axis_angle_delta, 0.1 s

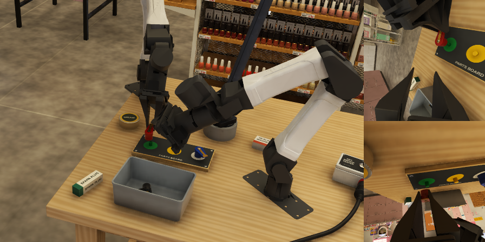R 213 -64 53, 46 48 -75, -72 69 1, 16. L 256 32 121, 40 -67 -63, -47 45 -76, 40. Camera 941 927 828, -55 -65 -52, -79 60 9

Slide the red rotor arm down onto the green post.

right position: -0.2 0.4 0.0; rotation: 0.48 -0.71 0.51 0.6; gripper: 0.6
